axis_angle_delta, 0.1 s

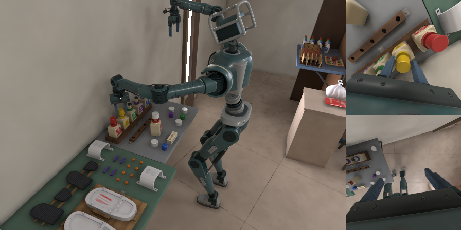R 505 -237 463, 0 0 -100, 0 -100 0, 110. L 563 403 147, 0 1 -100, 74 67 0, 44. Base. Camera -225 1368 985, 34 -74 -58, -91 -42 1

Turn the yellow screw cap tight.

right position: 0.0 0.0 0.0
left position: 0.0 -0.1 0.0; rotation: -0.01 0.00 1.00 28.3
base: 0.0 0.0 0.0
